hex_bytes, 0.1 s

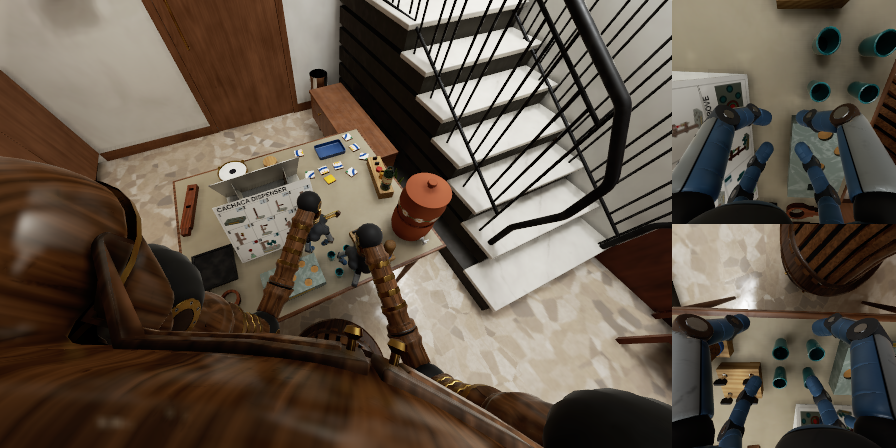R 99 890 315, -1 100 1, -94 -1 33, 121, tips 0 -76 179, 66 0 179, 0 65 179, -65 0 179. L -92 898 444, 0 100 0, 94 0 -33, 54, tips 0 37 179, 37 0 179, 0 -37 179, -37 0 179. Base. Camera 1018, 0 86 51, 100 0 0

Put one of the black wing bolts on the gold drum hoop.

8927668178008008007B88008338007D28008008007D280182F8008008C08C6802800800800B87800800800800800800800800800800800800800800800
